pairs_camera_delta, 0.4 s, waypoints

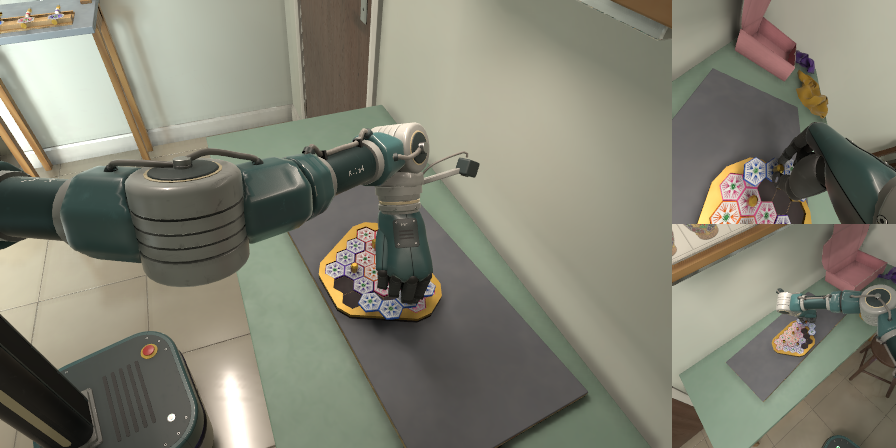R 113 105 673, 2 69 72, 9 72 -69, 3, tips 15 33 124, 16 58 125, 6 44 71, -10 41 63, -21 39 57. Camera 636, 0 -69 -72

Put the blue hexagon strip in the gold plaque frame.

position x=-41 y=-11 z=+15 rotation rx=+0.3 ry=+20.0 rz=+22.0 grip=-3 thumb thumb_x=+0 thumb_y=+3 thumb_z=-1 index index_x=+0 index_y=-3 index_z=-1 middle middle_x=+0 middle_y=+0 middle_z=+0 ring ring_x=+0 ring_y=+0 ring_z=+1 little little_x=-1 little_y=+0 little_z=+1
